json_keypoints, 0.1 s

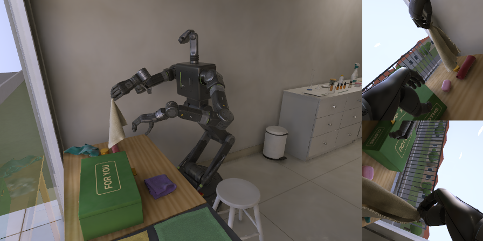R 607 -3 1094, 55 -60 -57, 74 68 0, 0, tips 15 50 120, 22 55 126, 3 56 126, -13 49 122, -27 51 109. L 560 232 944, 34 -26 -90, -72 55 -43, 48, tips 15 -15 124, 21 -78 125, 4 -78 125, -12 -79 121, -28 -81 109. Base. Camera 1001 1274 1419, -53 -77 -35, -82 57 -1
{"right": {"points": [540.6, 69.8, 1162.4, 599.8, -9.3, 1093.7, 614.5, 4.2, 1093.7], "thumb": [15.3, 50.4, 120.4], "index": [22.1, 54.6, 125.5], "middle": [3.2, 56.4, 126.3], "ring": [-12.9, 49.0, 122.0], "little": [-27.4, 50.7, 109.5]}, "left": {"points": [519.1, 263.4, 1052.9, 535.1, 250.5, 929.9, 584.2, 213.2, 959.1], "thumb": [15.1, -15.1, 124.3], "index": [20.7, -78.4, 125.2], "middle": [4.3, -78.3, 125.5], "ring": [-12.4, -79.0, 121.4], "little": [-27.6, -81.2, 109.0]}, "base": [0.0, 0.0, 0.000]}

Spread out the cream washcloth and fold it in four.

{"right": {"points": [540.6, 69.7, 1162.4, 599.8, -9.5, 1093.7, 614.6, 4.0, 1093.7], "thumb": [19.0, 68.6, 110.6], "index": [19.8, 37.9, 118.2], "middle": [4.5, 46.5, 121.3], "ring": [-12.9, 48.9, 122.0], "little": [-27.2, 51.3, 109.4]}, "left": {"points": [519.2, 263.3, 1052.9, 535.2, 250.4, 929.9, 584.3, 213.1, 959.1], "thumb": [15.3, -14.8, 124.3], "index": [20.6, -77.6, 125.2], "middle": [4.3, -78.2, 125.5], "ring": [-12.5, -79.5, 121.3], "little": [-27.6, -82.0, 109.0]}}
